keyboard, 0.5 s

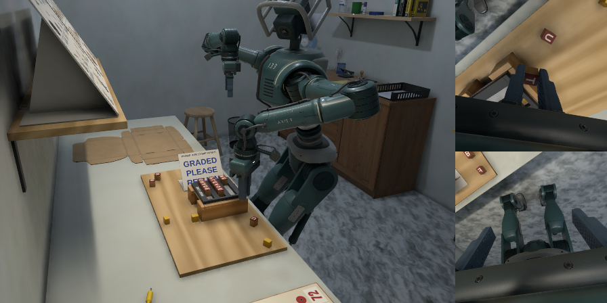R 9 338 1452, 0 100 0, -7 0 100, 110. L 56 529 945, 0 100 -1, -46 -1 -89, 19. Base. Camera 628, 0 39 92, 100 -1 0

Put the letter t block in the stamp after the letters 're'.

L> a39 r27 w68 e30 x10
